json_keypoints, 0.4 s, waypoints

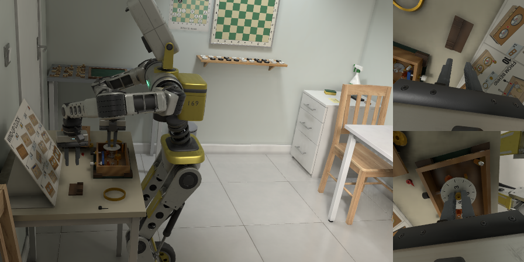R 247 -56 75, 0 0 -100, -100 0 0, 13. L 405 176 102, 0 0 -100, 99 17 0, 26. Base. Camera 330 1680 854, -24 -90 -37, -97 21 11
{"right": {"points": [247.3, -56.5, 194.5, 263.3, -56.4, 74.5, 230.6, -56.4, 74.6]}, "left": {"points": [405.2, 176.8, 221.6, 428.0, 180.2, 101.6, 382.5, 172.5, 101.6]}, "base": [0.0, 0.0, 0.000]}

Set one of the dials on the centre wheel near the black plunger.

{"right": {"points": [246.1, -58.2, 186.2, 255.7, -58.1, 66.1, 235.7, -58.1, 66.2]}, "base": [-0.2, 0.0, 0.000]}
